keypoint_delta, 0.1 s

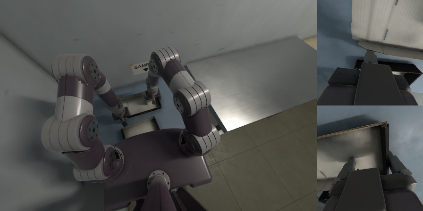R -42 759 433, -2 100 -1, 95 2 31, 94. L -226 733 275, 0 100 0, 95 0 31, 0. Base. Camera 772, 0 89 46, 100 0 0

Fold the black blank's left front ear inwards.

R501509500503499499494500496 L489501530 B500500500
